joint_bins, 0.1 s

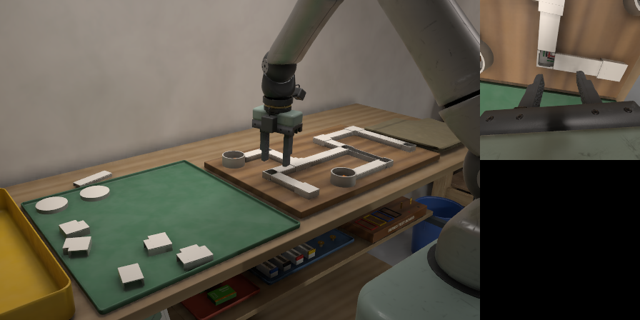R joints -5 34 -15 102 12 46 60, 560 -53 87, 0 0 -100, -97 -26 0, 49. Torso joints 512. Camera -166 642 477, 72 -58 -37, -63 -78 1

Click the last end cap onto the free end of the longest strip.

121 125 131 133 126 125 127 114 128
